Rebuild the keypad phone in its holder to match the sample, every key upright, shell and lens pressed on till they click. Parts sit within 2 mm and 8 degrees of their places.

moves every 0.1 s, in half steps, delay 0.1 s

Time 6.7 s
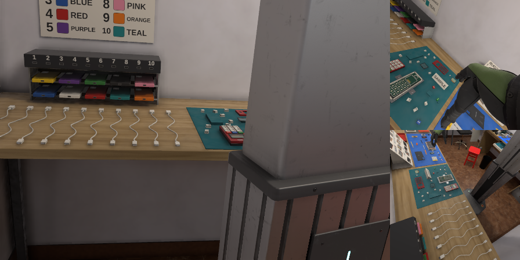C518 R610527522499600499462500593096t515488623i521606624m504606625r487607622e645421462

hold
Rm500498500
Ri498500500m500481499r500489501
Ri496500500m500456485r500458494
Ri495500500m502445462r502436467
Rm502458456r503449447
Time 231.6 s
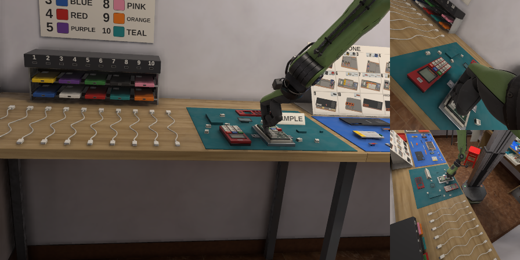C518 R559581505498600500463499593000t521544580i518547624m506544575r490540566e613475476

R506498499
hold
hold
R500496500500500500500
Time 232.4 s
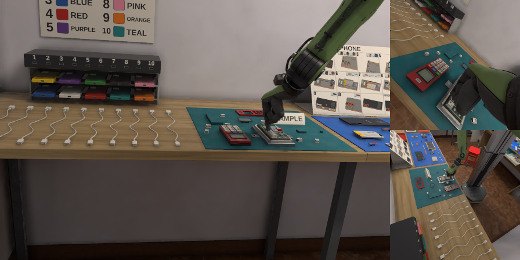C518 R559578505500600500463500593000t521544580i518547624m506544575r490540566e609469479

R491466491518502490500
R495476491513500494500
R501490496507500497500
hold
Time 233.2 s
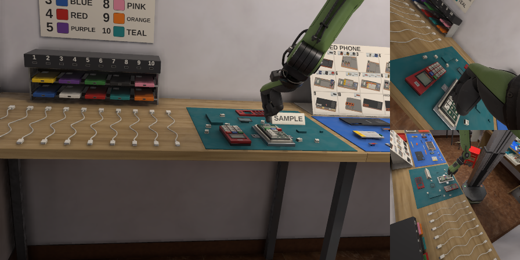C518 R558572504505599509463493593000t521544580i518547624m506544575r490540566e601462483

Rt500500502i499504501
Rt499498517i497518504
Rt497482538i497539504
Rt495454541i498550500
Rt495449526i500540496
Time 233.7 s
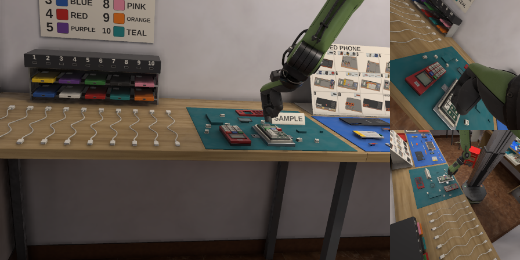C518 R558572504505599509463493593000t520542598i515564628m506544575r490540566e601462483

Rt497461507i501523495
R500500500t499482498
Rt500493498
hold
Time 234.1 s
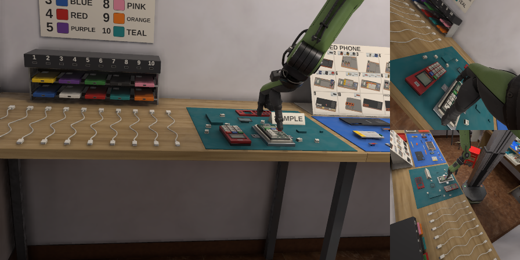C518 R558572504505599509463493593067t515490624i515601625m506544575r490540566e601462483

hold
R476506511500502510500t500508501i500492500
R451514519501506518500t500516501i500489500
R432520520505510519500t500516498i500489499
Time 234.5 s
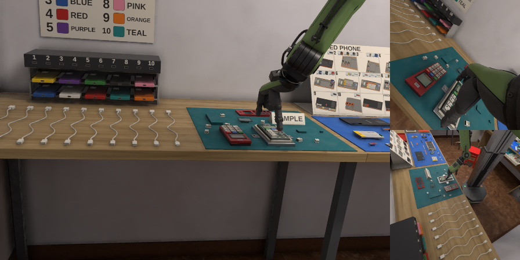C518 R556573505503600509464492593068t515489623i515601625m506544575r490540566e604465482

R420520520508514513500t500513493i500489489
R410522523507522509500t500512485i500487482
R405524526503528505500t501510485i501489484
R405526528498532500500t501511489i501491492
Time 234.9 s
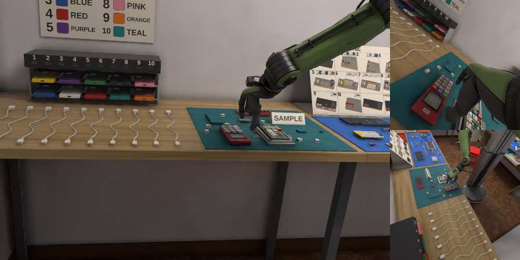C518 R541578510494599513476485596038t515510617i516581616m506544575r490540566e611493469

R409522529492534497500t501512495i501490498
R419518526488532496500i501495500
R437514519488526496500t500503500i500495500
R458508510490518499500i500496500
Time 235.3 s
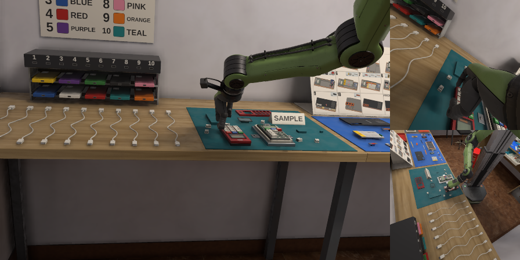C518 R520584515499600508502492600017t517524606i517570607m506544575r490540566e582515457

R481502503
R498498502498502500500t500502500i500498500
Rt501504499
R502500500500500500500t500502499i500498499m500500499r500500499
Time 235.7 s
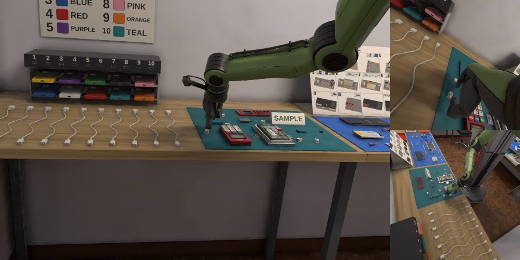C518 R516585516500600504508496600016t516524607i517566608m506544575r490540566e577515457

R500500500t501502500i500499500
Rt500501500i500498500
Ri500501500
Rt500501500i500501500m500500501r500500501
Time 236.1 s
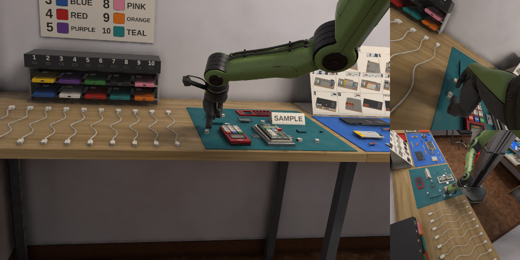C518 R516585516500600504508496600012t517527606i517565607m506544574r490540566e577515457

hold
hold
R496514499498500502500
R494528499496502501500
R496528499496502501500
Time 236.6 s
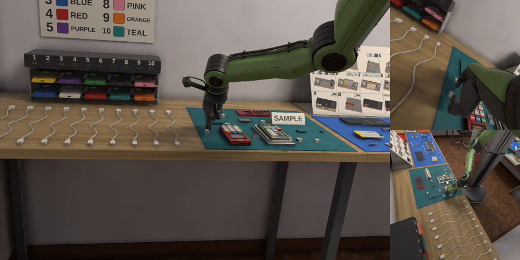C518 R516587516500600503508497600012t517528606i517566607m506544575r490540566e576515456

R498518502498500502500
R500508500
hold
hold
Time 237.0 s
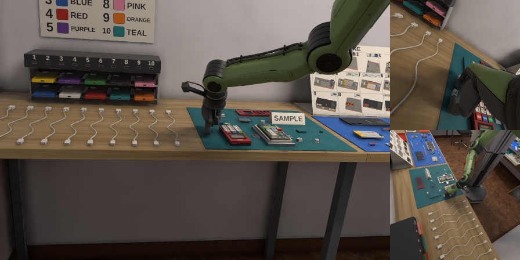C518 R515590516499600501508499600012t517528606i517566607m506544575r490540566e573516455

R500500500
Rt500504500i500496500
Rt500505500i500495500
hold
Ri500495500
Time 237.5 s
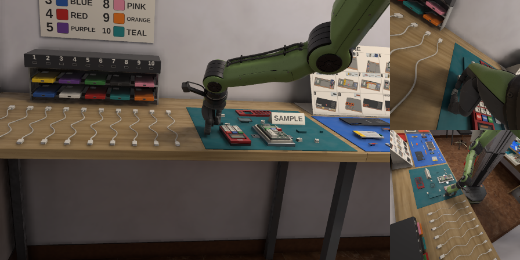C518 R516591516499600501508499600006t517531606i518563608m506544575r490540566e573516455

Ri500495500
Rt500501500
Ri500499500
Rt501501499i501498499m500500499r500500499
Rt501502498i501496498m500500497r500500497
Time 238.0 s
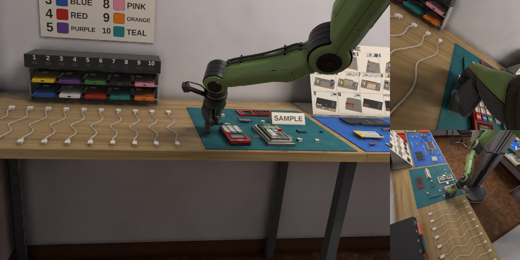C518 R515590516499600501508499600003t517533607i518559608m506544575r490540566e573516455

hold
Rt500504499i500495498m500500497r500500497
Rm500500497r500500497
Rm500500497
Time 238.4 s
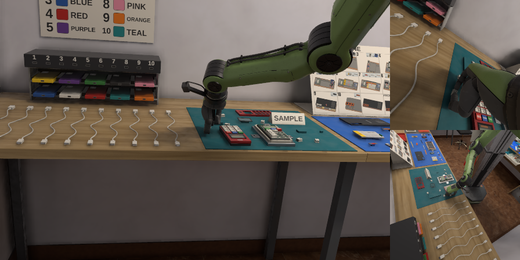C518 R515590516499600501508499600003t518533606i518559608m507544571r490540563e573516455

R500498500m500500497r500500497
R500490498500500498500
R497478495501500496500m500500497r500501497
R485464478499500494500
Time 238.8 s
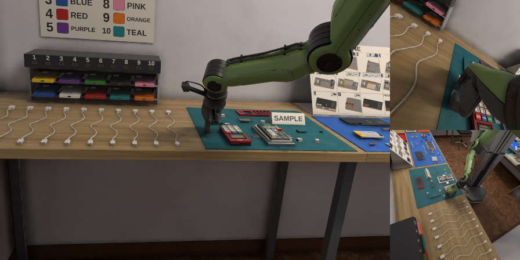C518 R515590516499600501508499600003t518533607i518559608m507544568r490540560e574516455

R472454457495502491500
R458446441491502491500m500501498r500501499
R451440436489502490500
R451440436487500490500
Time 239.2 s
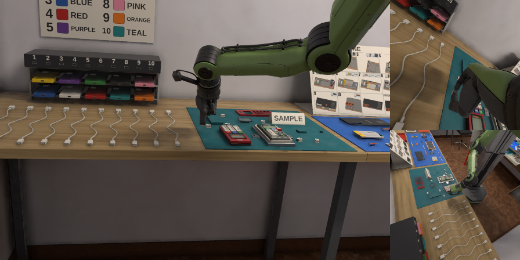C518 R510580508505600499509501600003t518533607i518558608m507544565r490542558e572516455

R451440436487498492500
R451438436487496492500
R453438436485494494500
R455438435485492494500
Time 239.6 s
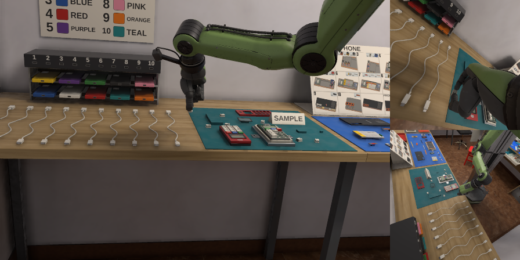C518 R500567494511599490508509599004t518533607i518558608m507545564r490542557e563517452

R459440437486492496500
R467452451488492498500
R477470464492494499500
R487486482494498499500
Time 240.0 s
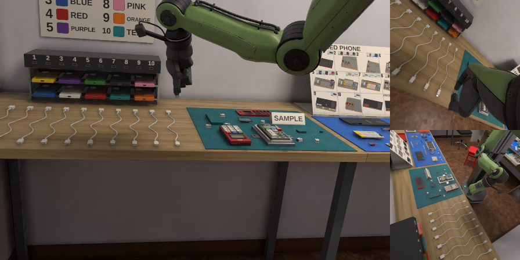C518 R492554481514597481503519598004t518533607i518558608m507545564r490542557e554517448

hold
hold
hold
hold
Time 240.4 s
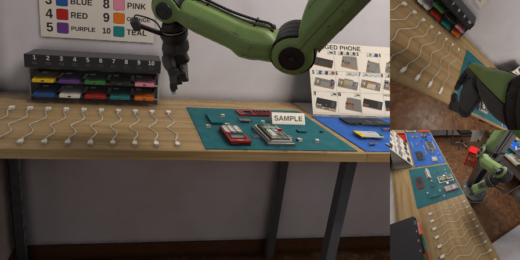C518 R491553478515597479502521598004t518533607i518558608m507545564r490542557e552516447

B504500499
B511500497
B519500495
B526500492
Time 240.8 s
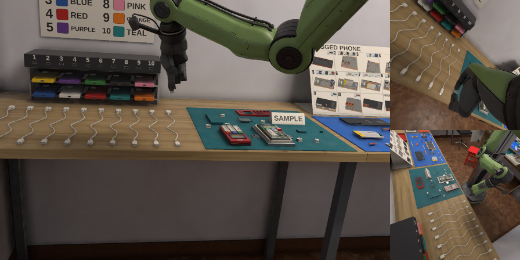C518 R489552479515597479503521598004t518533607i518558608m507545564r490542557e550516448

B533500490
B540499487
B547499486
B553499486
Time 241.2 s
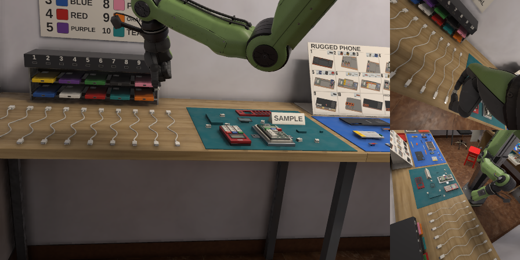C518 R478552485514597479506521598004t518533607i518558608m507545564r490542557e540516451

B558499485
B562499483
B565499482
B568499481
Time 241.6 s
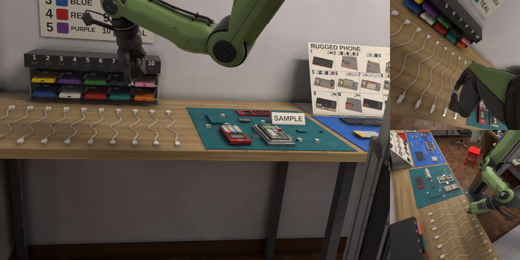C518 R458553495513597478510521597004t518533607i518558608m507545564r490542557e520516458

B571499480
B572499480
B572499480
R502500500 B572498480
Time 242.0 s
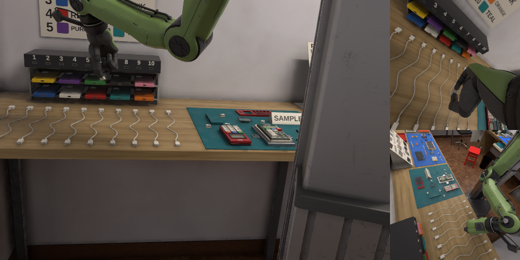C518 R436553508512597477516521596004t518533607i518558608m507545564r490542557e496516467

B570498480
B568499482
R500500498 B565499484
B561499483
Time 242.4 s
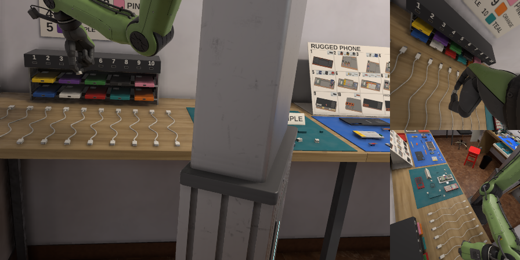C518 R416553522511597476522521595004t518533607i518558608m507545564r490542557e473516478

B557499484
B552499486
B545499488
B538499490
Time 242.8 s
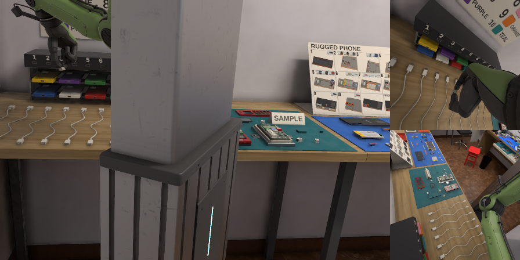C518 R400553534510597476526521594004t518533607i518558608m507545564r490542557e454516488

B532500492
B525500494
B518500495
B510500496
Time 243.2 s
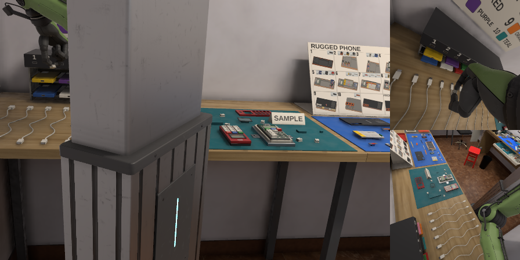C518 R392553541509597476528521594004t518533607i518558608m507545564r490542557e444516494

B503500497
B499500493
B499500484
Rt500505497 B499500474
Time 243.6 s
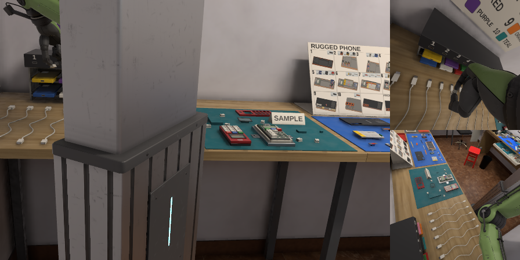C518 R393553542509597476530521593004t518533607i518558608m507545564r490542557e443516495

R500500502 B499500465
B499500458
B499500450
R502500500 B498500443
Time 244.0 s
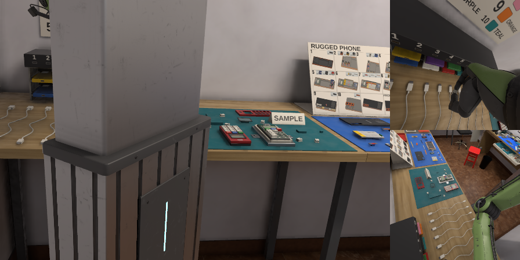C518 R410553548506597475540521589004t517533607i518558608m507545564r490542557e453516496

R502500500500500500500 B498500437
B498500432
B498500427
B497500422
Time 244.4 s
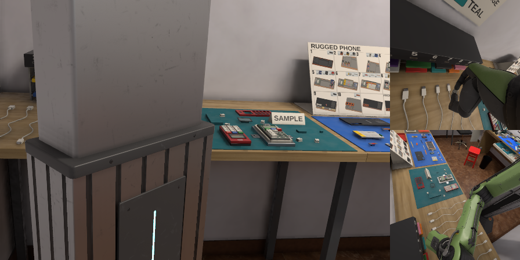C518 R441553554501597474557521580004t517533607i518559608m507545564r490542557e472516494

B497500419
B498500418
B498500417
R500500500 B497500417
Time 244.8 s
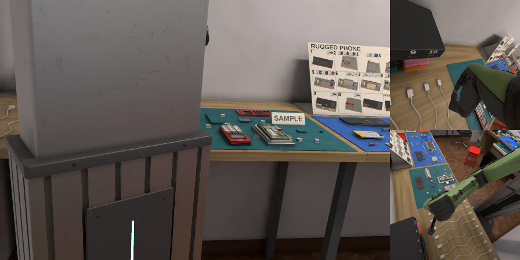C518 R480553552495597475574521564004t517533607i518559608m507545564r490542557e495516487

B497500418
B498500420
B498500422
B498500427
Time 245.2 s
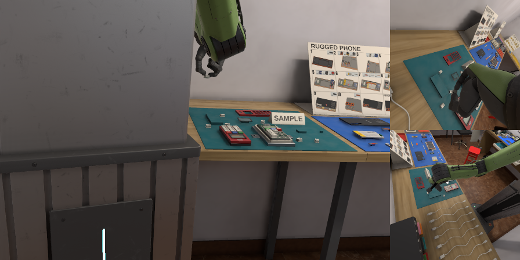C518 R517553541489597477587521544004t517533607i518559608m507545564r490542557e516516474

B498500433
B498500438
B498500445
B498500452
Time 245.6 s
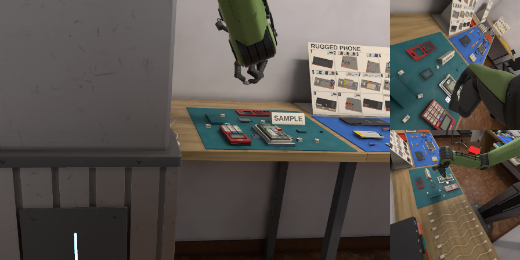C518 R545553526484597479594521526004t517533607i518559608m507545564r490542557e532516460

R498500500 B498500459
B499500468
R498498500 B499500477
B500500485
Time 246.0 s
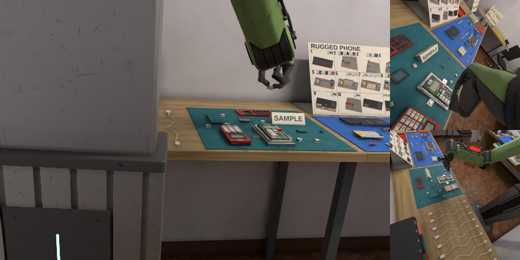C518 R559553514482597481597521515004t517533607i518559608m507545564r490542557e539516449

R498500502
hold
hold
hold
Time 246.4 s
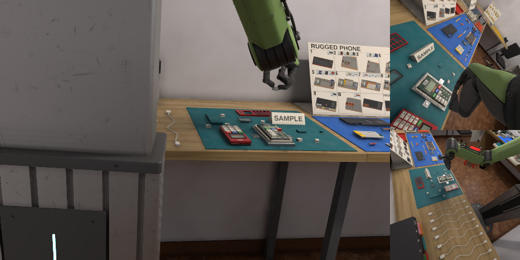C518 R561553513482597482597521513004t517533607i518559608m507545564r490542557e540516447

hold
R503524494
R505552491502502498500
R506572487504502499500
